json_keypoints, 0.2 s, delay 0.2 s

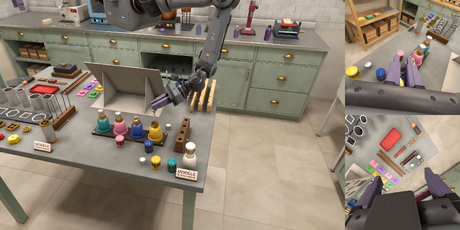R 425 -459 493, 0 0 -100, 0 -100 0, 94. L 249 481 200, 81 -43 -41, -47 -89 0, 15. Base. Camera 768 1131 751, -56 -58 -59, -72 69 0
{"right": {"points": [424.8, -458.7, 612.9, 424.8, -401.7, 492.9, 424.8, -515.7, 492.9]}, "left": {"points": [151.9, 531.6, 248.6, 240.9, 465.2, 200.0, 257.0, 495.9, 199.9]}, "base": [0.0, 0.0, 0.000]}

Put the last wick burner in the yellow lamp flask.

{"left": {"points": [153.0, 531.7, 206.9, 243.2, 467.6, 158.3, 256.9, 493.6, 158.2]}, "base": [-0.1, 0.2, 0.000]}
